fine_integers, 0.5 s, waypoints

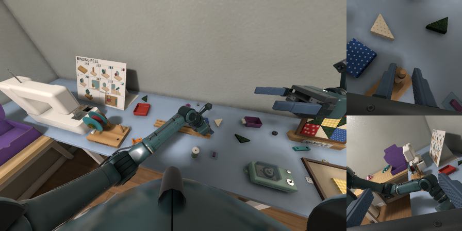R 363 -256 354, 24 97 -7, 93 -25 -27, 110. L 494 -196 51, 19 -66 -73, -96 -28 1, 28. Base. Head 0 45. Camera 111 -1 534, 71 0 -70, -1 -100 0
36340,-25605,35395,-15366,-8947,-11581,11000,49436,-19593,5148,20581,-15344,8108,2782,0,0,0,-65,7775

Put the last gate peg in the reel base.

36341,-25607,35396,-15366,-8946,-11581,11000,49386,-19648,5067,20674,-15221,8063,0,-15,67,7,-48,7773
